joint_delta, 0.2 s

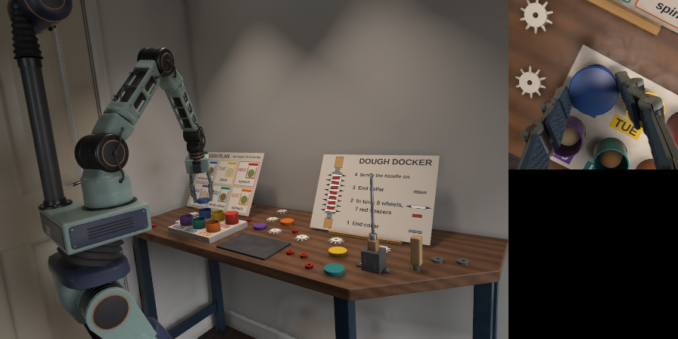R joints -16 38 14 105 -8 26 -17, 503 259 119, 14 16 -98, 76 -65 0, 56. Torso joints 392. Base. Camera -298 -1020 472, 65 74 -17, 74 -66 -8

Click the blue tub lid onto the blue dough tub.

R500509498498498493499492 B500500500
